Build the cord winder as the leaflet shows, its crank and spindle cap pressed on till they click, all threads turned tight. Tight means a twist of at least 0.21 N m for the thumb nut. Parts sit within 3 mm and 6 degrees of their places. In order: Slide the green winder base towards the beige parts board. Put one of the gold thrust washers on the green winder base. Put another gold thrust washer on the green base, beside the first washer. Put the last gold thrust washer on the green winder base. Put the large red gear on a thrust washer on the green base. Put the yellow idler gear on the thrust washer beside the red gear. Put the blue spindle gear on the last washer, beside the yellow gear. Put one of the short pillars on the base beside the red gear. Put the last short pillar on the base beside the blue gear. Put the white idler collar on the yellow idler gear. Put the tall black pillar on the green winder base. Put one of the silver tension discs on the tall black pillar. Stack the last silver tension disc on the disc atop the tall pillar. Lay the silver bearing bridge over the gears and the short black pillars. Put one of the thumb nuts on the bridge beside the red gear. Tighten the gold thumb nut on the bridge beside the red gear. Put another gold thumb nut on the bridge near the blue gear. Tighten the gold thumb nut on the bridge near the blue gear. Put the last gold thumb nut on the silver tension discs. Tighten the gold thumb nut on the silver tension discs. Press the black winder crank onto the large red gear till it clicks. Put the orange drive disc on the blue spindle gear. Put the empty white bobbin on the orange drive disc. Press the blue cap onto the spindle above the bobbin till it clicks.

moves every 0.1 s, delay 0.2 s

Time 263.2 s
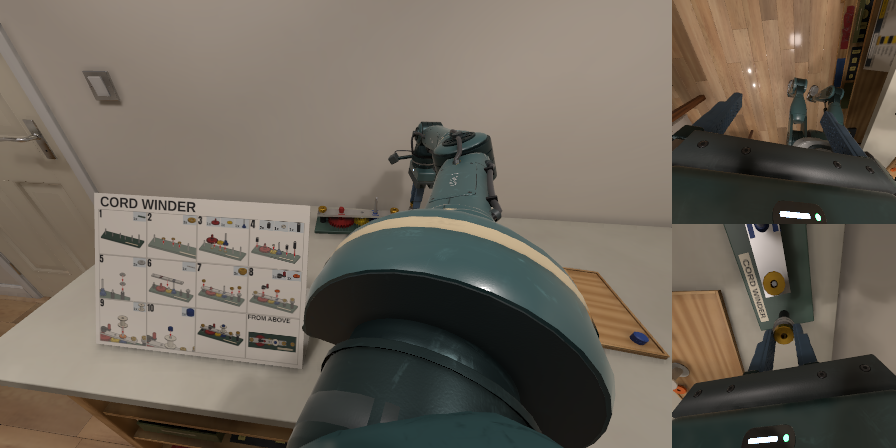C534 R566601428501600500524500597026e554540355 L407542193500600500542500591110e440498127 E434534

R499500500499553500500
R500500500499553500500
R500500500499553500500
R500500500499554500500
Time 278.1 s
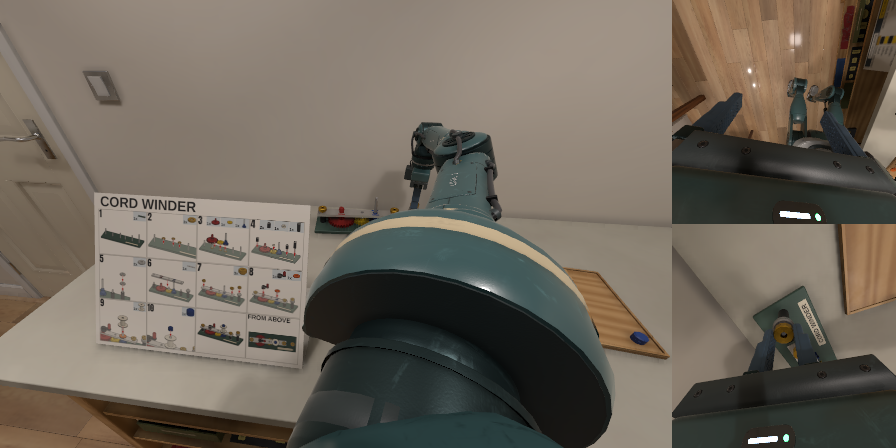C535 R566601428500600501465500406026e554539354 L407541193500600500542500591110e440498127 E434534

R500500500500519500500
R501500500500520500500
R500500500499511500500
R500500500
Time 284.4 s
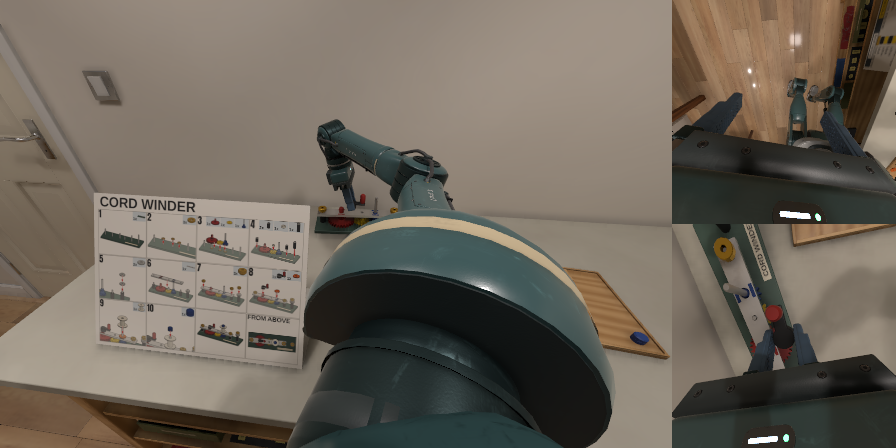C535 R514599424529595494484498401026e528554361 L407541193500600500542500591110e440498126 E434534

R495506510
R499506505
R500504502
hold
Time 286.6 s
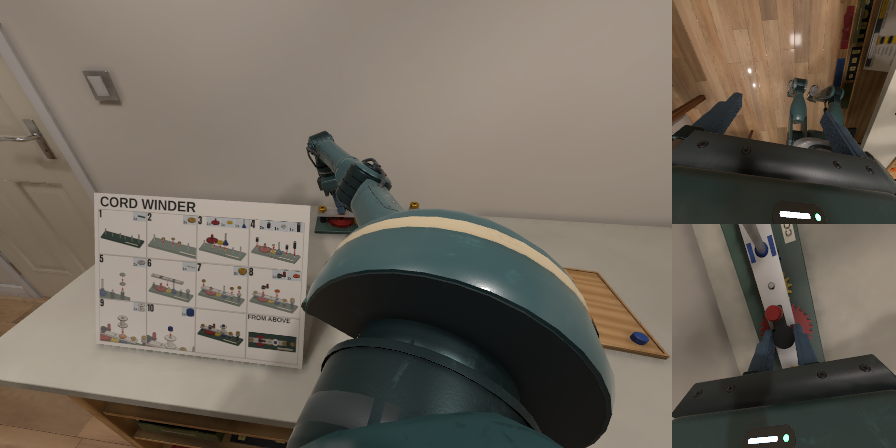C534 R510607432530595498490501400026e514555362 L407542193500600501542499591110e440498127 E434534

hold
R501505500
R501508500
R501511500
R502513500
R502513500
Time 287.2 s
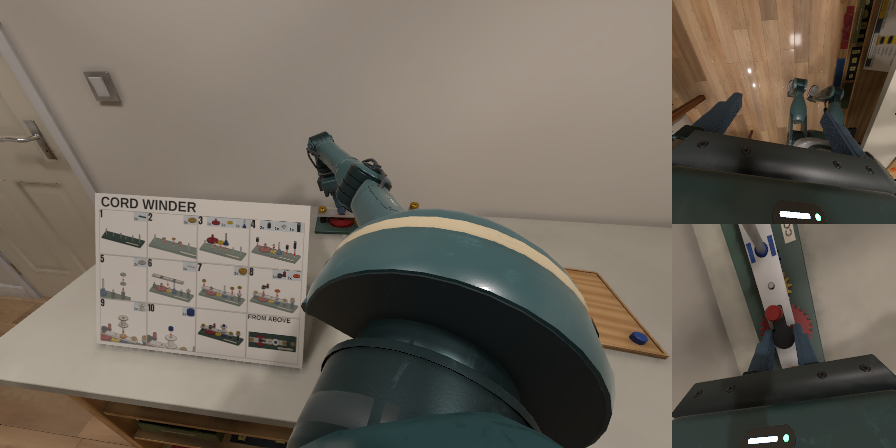C534 R510608433530595498490501400026e514555362 L407542193500600501542499591110e440498127 E434534

hold
R501506500
R500500501
R500497501
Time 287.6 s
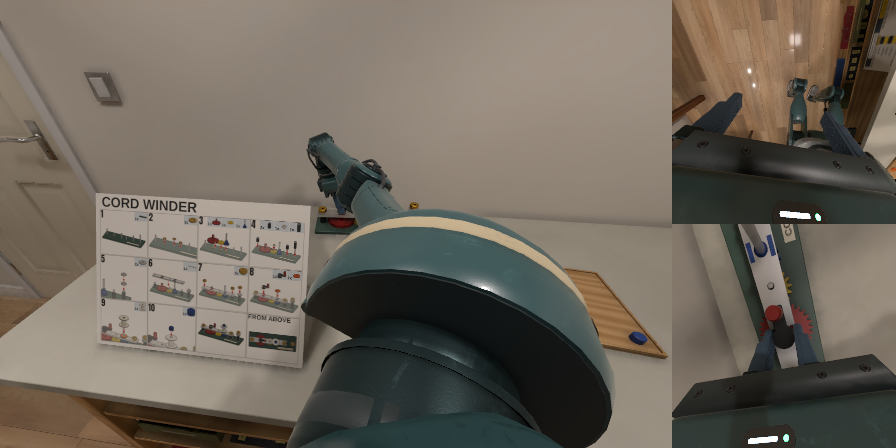C534 R510608432530595498490501400026e514555362 L407542193500600501542499591110e440498127 E434534

R499496500
hold
hold
hold
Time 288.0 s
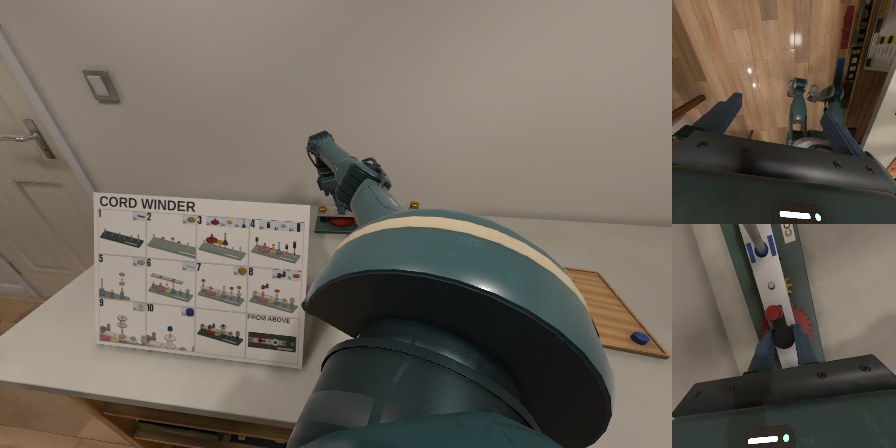C535 R510607432530595497490500400026e514555361 L407541193500600500542500591110e440498126 E434534

R500498500500500500510
R500500500500500500509
hold
R500500500
R500492500
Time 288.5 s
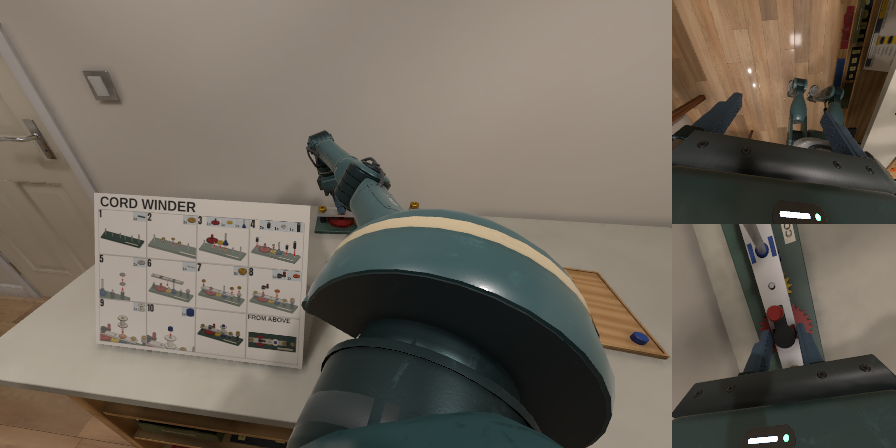C534 R510607432530595497490500400036e513554362 L407542193500600500542500591110e440498127 E434534

R500482500
R501472500501499500500
R502466498500498500500
R506469493500495500500
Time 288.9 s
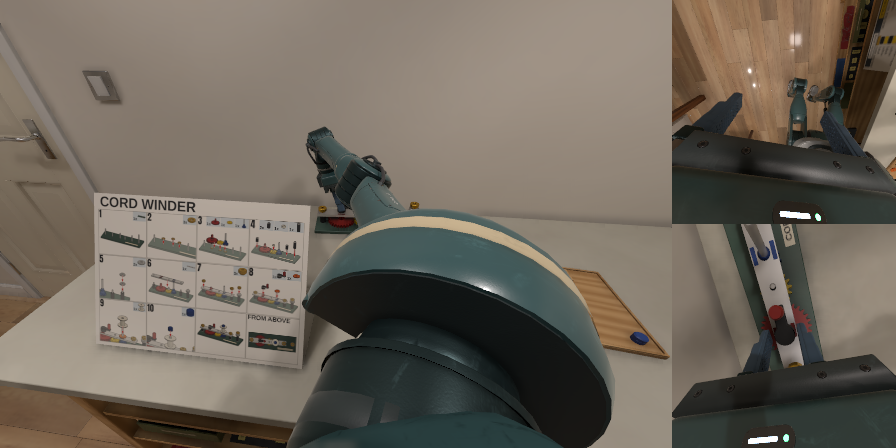C535 R510602432530595497490500400035e515552362 L407542193500600500542500591110e440498127 E434534

R509475487500490500500
R514484480500485500500
R517492475500481500500
R518495471500478500500
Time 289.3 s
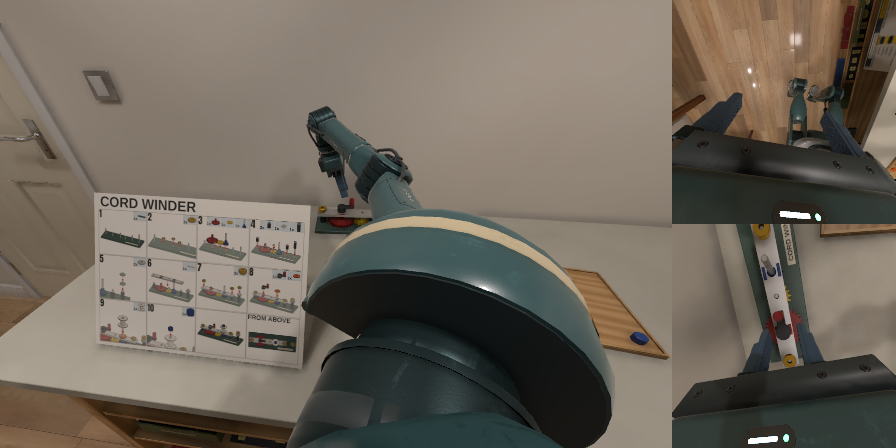C535 R512589428530595501502501400035e532551361 L407542193500600500542500591110e440498127 E434534

R518496466500475501500
R519497464499474501500e550447472
R516499468499478500500
R512501477499484501500
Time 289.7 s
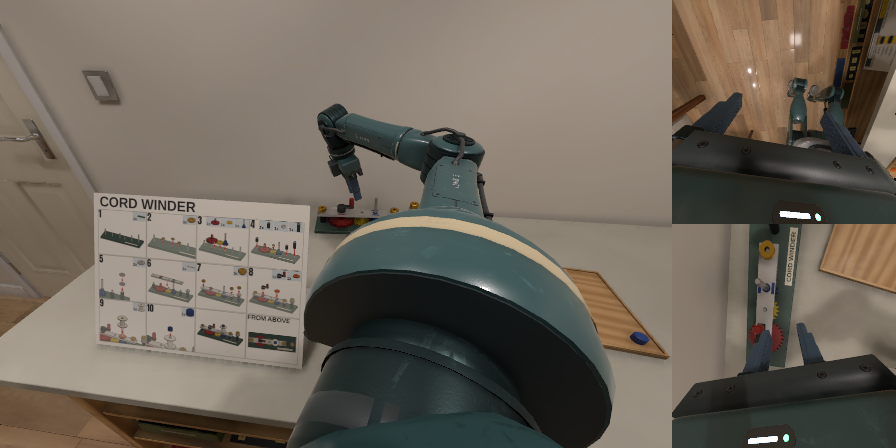C535 R520587414529595513537501407035e557532352 L407542193500600500542500591110e440498127 E434534

R506501489499492501500
hold
R500501500499500500500
hold
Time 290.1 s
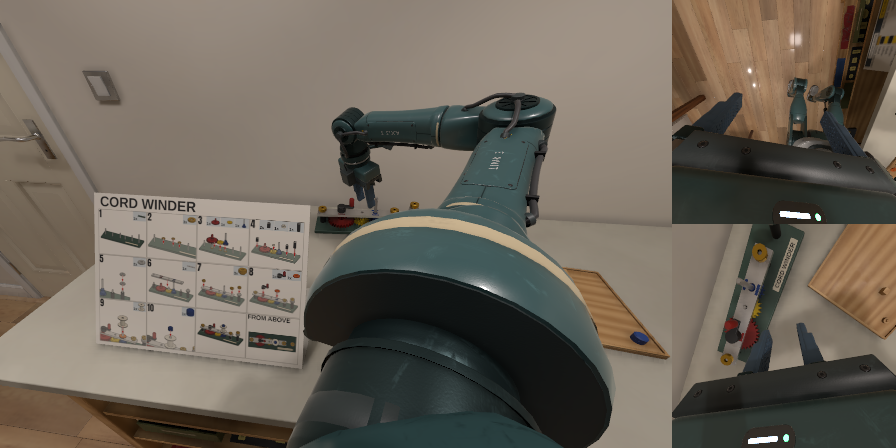C534 R524587406525595517554501416035e564525346 L407541193500600500542500591110e440498127 E434534

hold
B500500499
B500500497
B500500494
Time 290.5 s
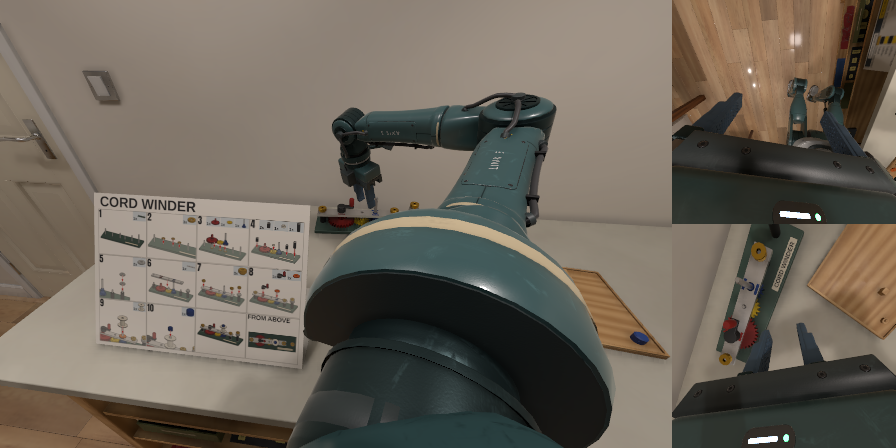C535 R525587406526595517554500416035e564525346 L407541193500600500542500591110e440498127 E434534

B500501493
B501501491
B501500490
B500500488
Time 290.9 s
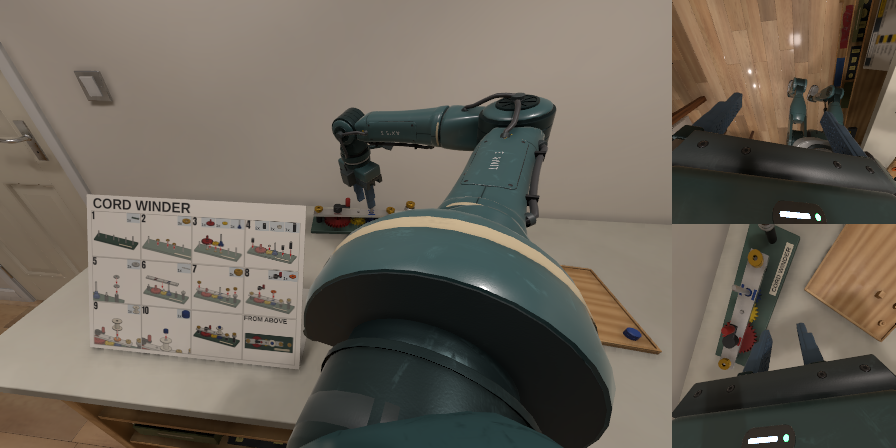C534 R524587406526595517554500416035e564525346 L407541193500600500542500591110e440498127 E434534

B500501487
R500499500 B500501485
B500501484
B500501484
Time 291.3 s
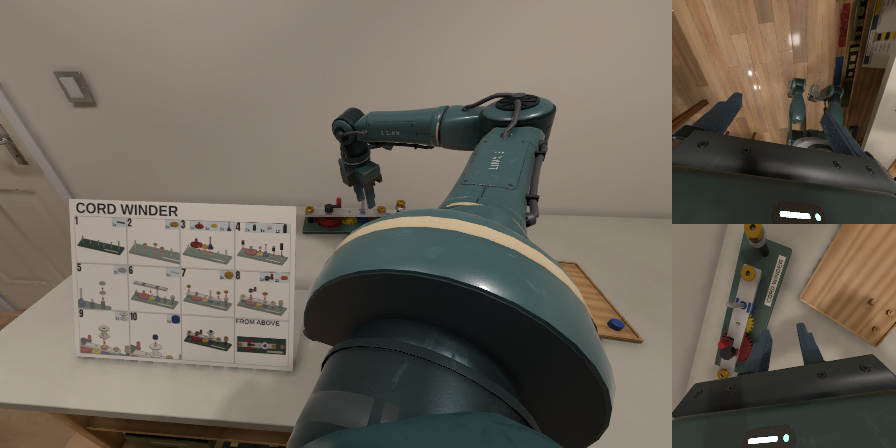C534 R524587406526595517554500416035e563525347 L407542193500600500542499591110e441498126 E434534

B500501484
B501501483
B501501483
B500500484
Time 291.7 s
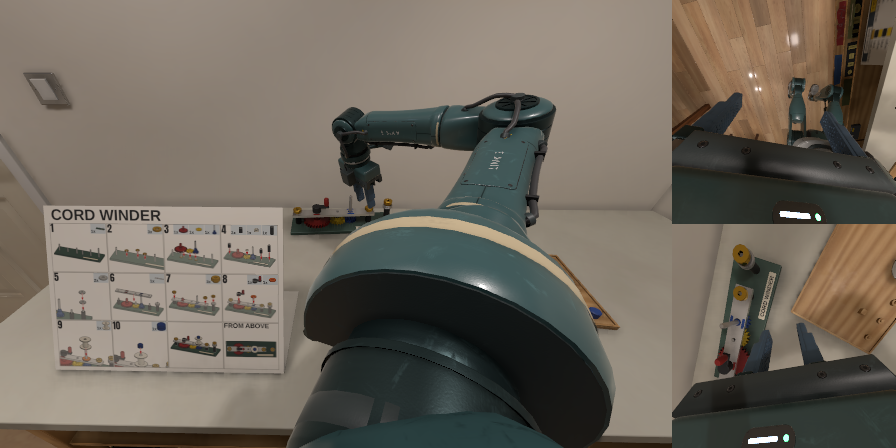C534 R524587406525595517554500416035e563525347 L407541193500600500542500591110e441498126 E434534

B500500484
B500501485
B500501486
B500501487
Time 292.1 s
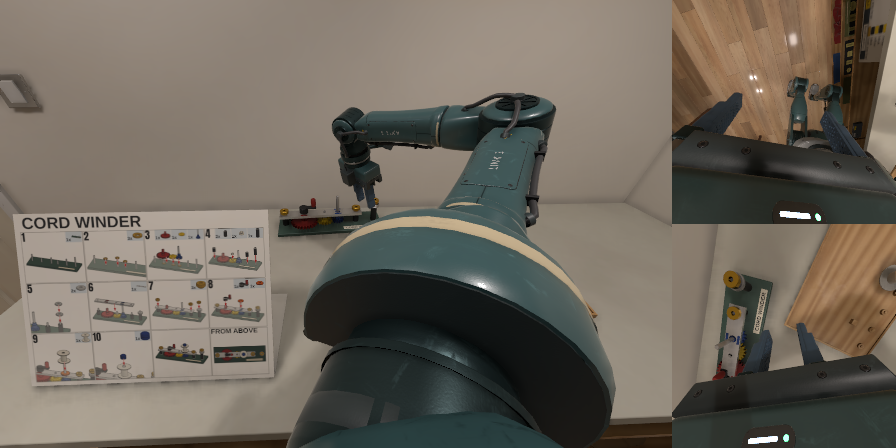C535 R524587406525595517554500416035e563525347 L407541193500600500542500591110e441498126 E434534

B500501488
B500500490
B501500492
B501500494
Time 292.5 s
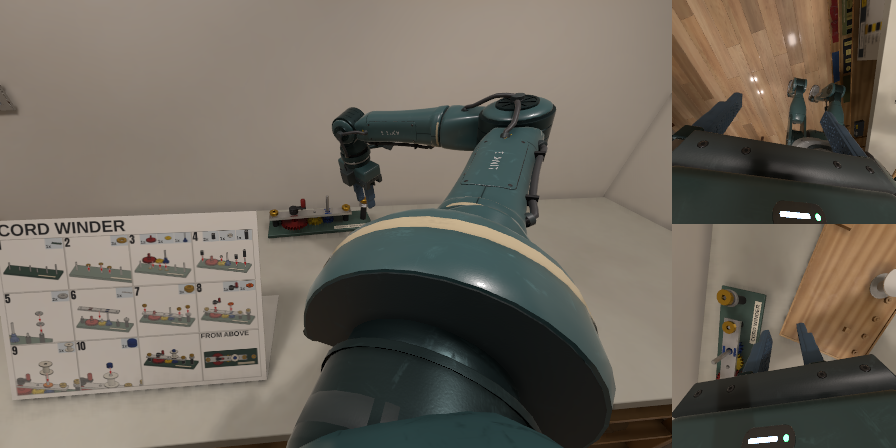C534 R524587406525595517554500416035e564525346 L407542193500600500542500591110e440498127 E434534

B500500495
hold
hold
B500501498
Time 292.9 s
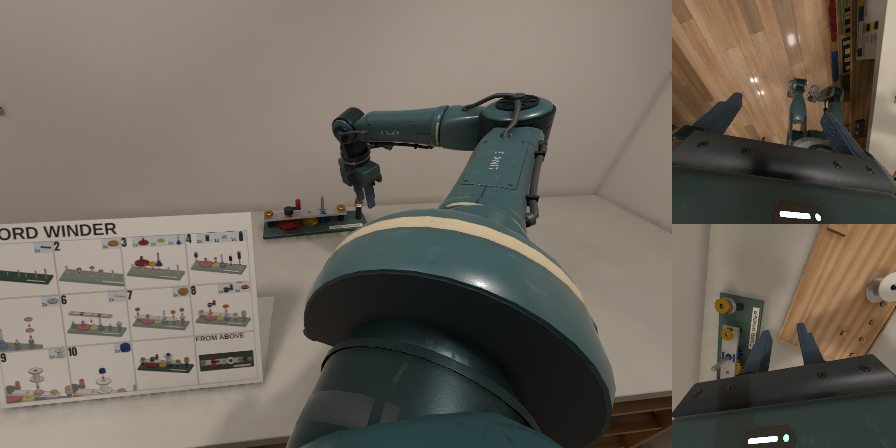C535 R524587406525595517554500416035e564525346 L407541193500600500542500591110e440498127 E434534

B500501496
B500500495
B500500494
B500500491
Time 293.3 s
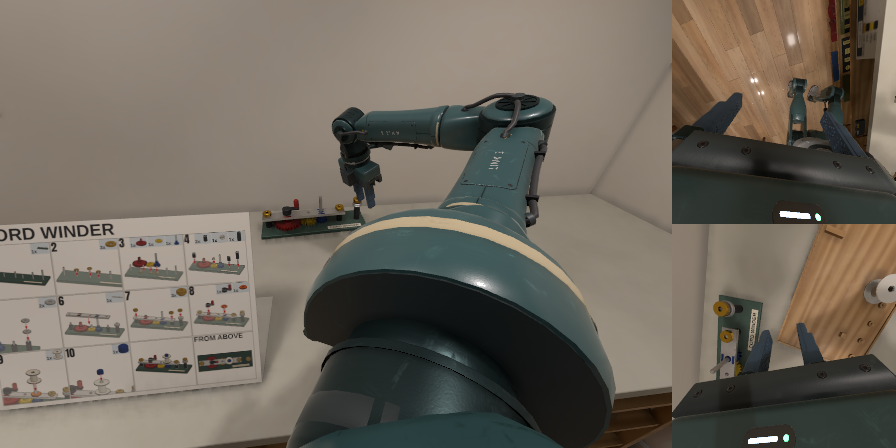C534 R524587406526595517554500416035e564525347 L407542193500600500542500591110e440498127 E434534

B500501489
B500501488
B501501488
B501500486
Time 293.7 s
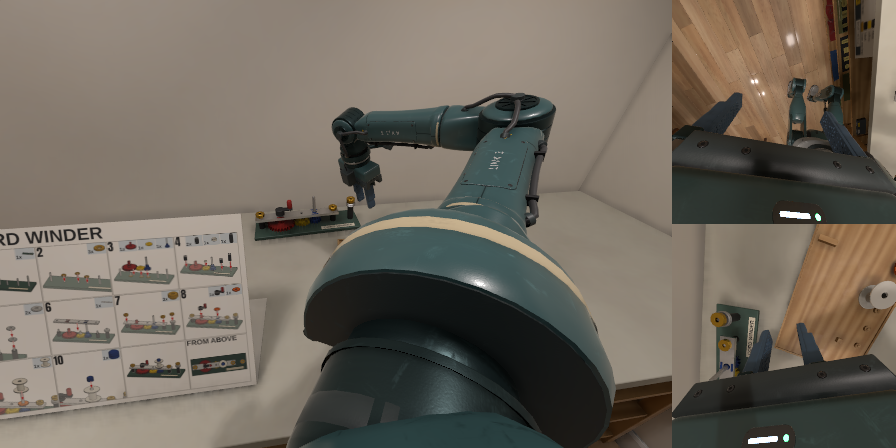C534 R524587406526595517554500416035e563525347 L407541193500600500542500591110e441498126 E434534

B500500485
B500501484
B500501484
B500501483
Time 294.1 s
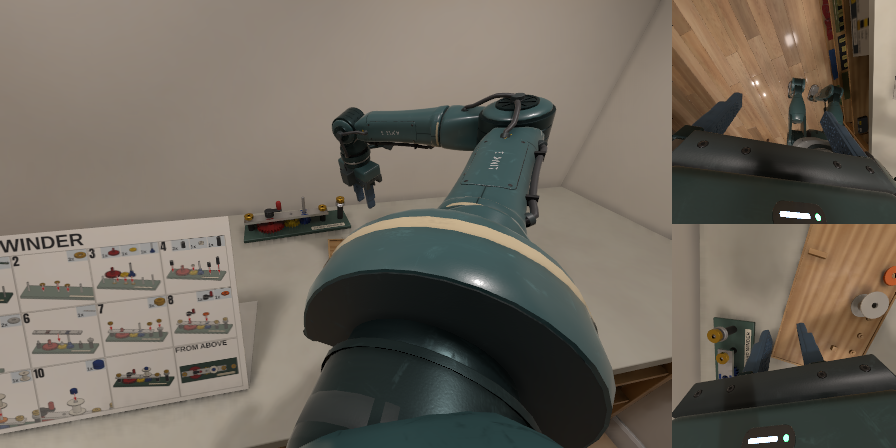C535 R524587406525595517554500416035e563525347 L407541193500600500542500591110e441498126 E434534

B500501483
B501501483
B501501484
B500501484
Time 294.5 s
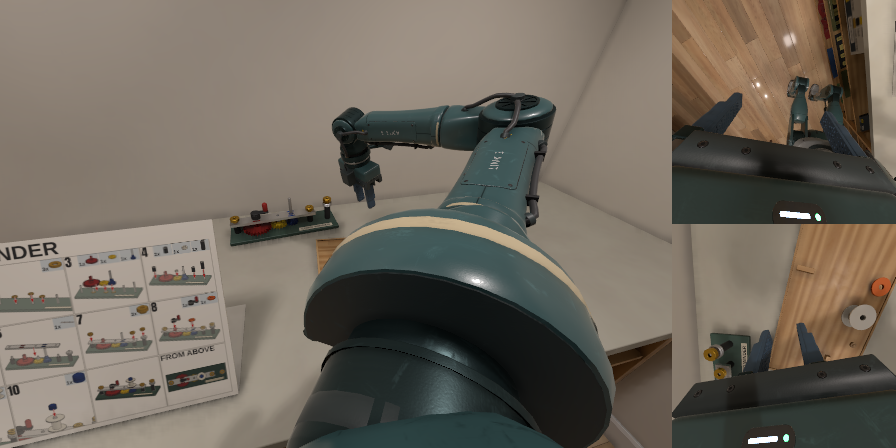C535 R524587406525595517554500416035e564525346 L407541193500600500542500591110e440498127 E434534

B500500484
B500500485
B500501487
B500501488
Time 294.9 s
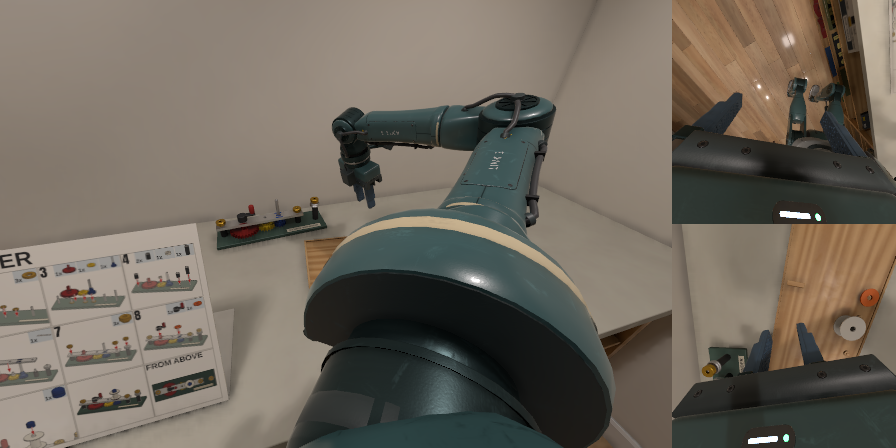C535 R524587406525595517554500416035e564525346 L407541193500600500542500591110e440498127 E434534

B500501489
B500500490
B501500492
B501500494
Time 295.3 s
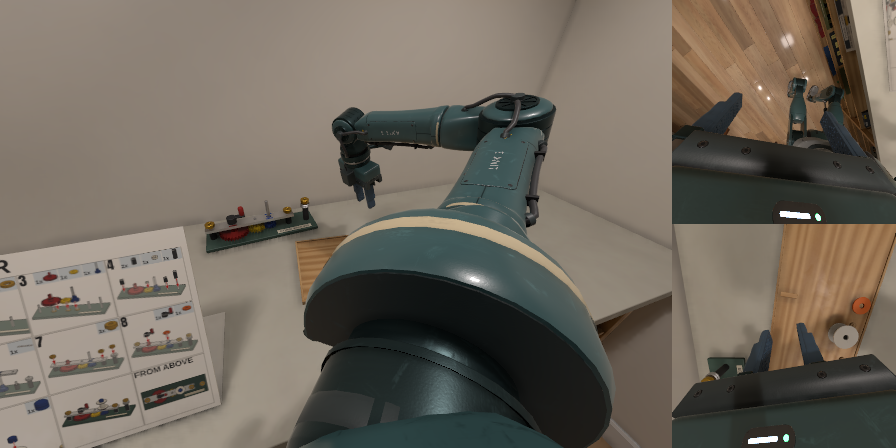C535 R524587406525595517554500416035e564525346 L407541193500600500542500591110e440498127 E434534

B500501496
hold
B500500498
B500500494
